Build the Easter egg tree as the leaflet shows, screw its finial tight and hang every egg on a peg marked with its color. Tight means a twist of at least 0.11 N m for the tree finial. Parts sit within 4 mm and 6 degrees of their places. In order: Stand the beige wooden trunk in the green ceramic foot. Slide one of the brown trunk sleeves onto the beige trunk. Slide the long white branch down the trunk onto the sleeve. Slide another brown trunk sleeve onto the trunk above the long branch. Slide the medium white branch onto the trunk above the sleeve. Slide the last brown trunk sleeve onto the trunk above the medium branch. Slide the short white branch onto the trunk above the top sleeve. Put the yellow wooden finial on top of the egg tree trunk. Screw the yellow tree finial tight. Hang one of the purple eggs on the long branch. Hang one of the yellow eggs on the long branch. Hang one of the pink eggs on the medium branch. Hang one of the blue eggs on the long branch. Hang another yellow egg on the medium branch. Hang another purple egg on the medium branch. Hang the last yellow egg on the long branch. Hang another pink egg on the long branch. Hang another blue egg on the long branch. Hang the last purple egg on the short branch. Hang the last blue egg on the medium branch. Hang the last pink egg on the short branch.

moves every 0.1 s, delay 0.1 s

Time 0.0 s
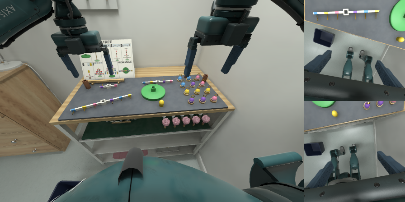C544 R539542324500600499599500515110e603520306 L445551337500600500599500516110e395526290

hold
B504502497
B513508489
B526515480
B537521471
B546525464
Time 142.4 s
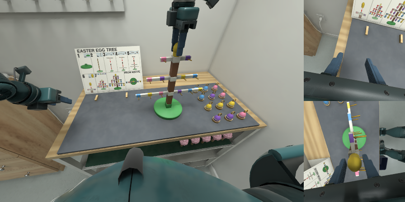C544 R522539358501600499534499406040e574494306 L397584333491582556599500516056e365547238

R500500500499448501500
R500500499499448500500
R500500500499447500500e502508505
R500501500500451500500
R501500500500469500500
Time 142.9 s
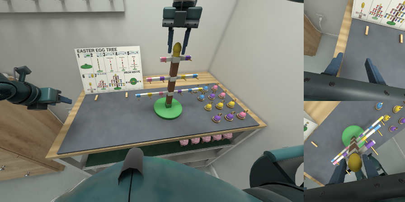C544 R522539358501600499597499477040e576499309 L397584333491582556599500516056e365547238

hold
hold
R499500500500500500460
hold
hold
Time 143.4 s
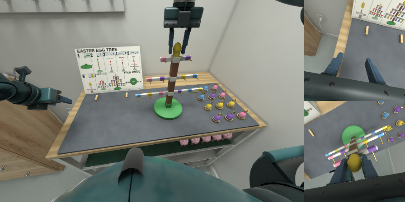C544 R522539358501600499600499495033e576500310 L397584333491582556599500516056e365547238

hold
hold
hold
R500500500500519500500
R500500500500537500500e498493495
R500500500501544500500
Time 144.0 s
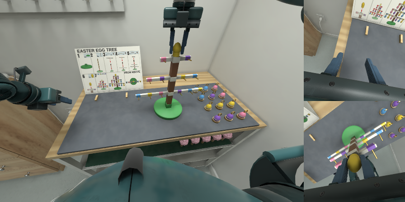C544 R522539358501600499597499476030e576500310 L397584333491582556599500516056e365547238

R500500500501542499500
R500500500499485500500e500502502
hold
hold
hold
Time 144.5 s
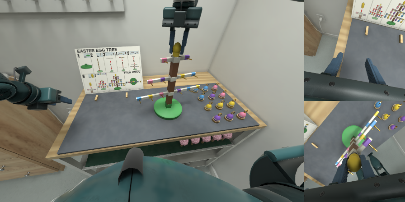C544 R522539358501600498594498465030e575498309 L397584333491582556599500516056e365547238

hold
R500500500500503500500
R500500500500506500500
R500500500501507500500
R500500500501507500500
R500500500500507500500
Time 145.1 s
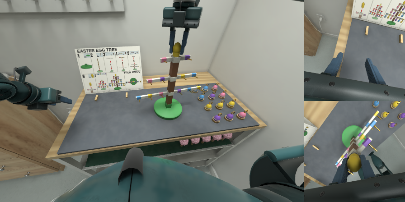C544 R522539358501600498591498459030e576498309 L397584333491582556599500516056e365547238

R500500501500508500500
R500500500500508500500
R500500500500507500500
R500500500500506500500
R500500500500504500500
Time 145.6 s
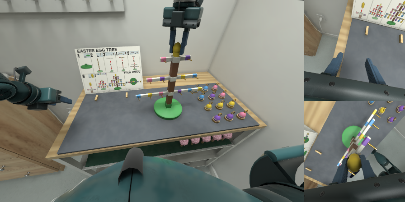C544 R522539358501600498585498447030e575498309 L397584333491582556599500516056e365547238

R499500500500503500500
R499500500500503500500
R500500500500503500500
R500500500500503500500
R500500500500503500500
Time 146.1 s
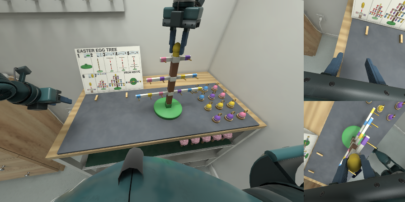C544 R522539358501600498582498443030e575498309 L397584333491582556599500516056e365547238

R500500500500503500500
R500500500500503500500
R500500500500503500500
R500500500500503500500
R500500500500500500500
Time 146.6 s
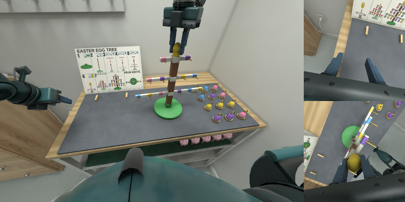C544 R522539358501600498579498439030e575498309 L397584333491582556599500516056e365547238

hold
hold
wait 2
R500500500500502500500
R500500500500505500500
R500500500500507500500
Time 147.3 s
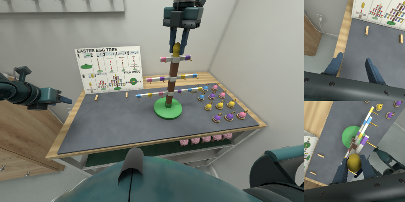C544 R522539358501600498579498439030e575498309 L397584333491582556599500516056e365547238

R500500500500499500500
hold
R500500500500498500500
hold
hold
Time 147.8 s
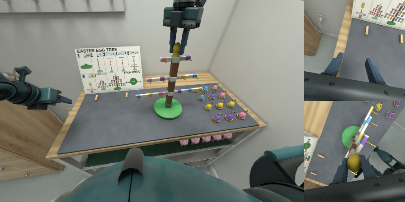C544 R522539358501600498579498438030e575498309 L397584333491582556599500516056e365547238

R500500500500500500518
hold
hold
hold
R500496500
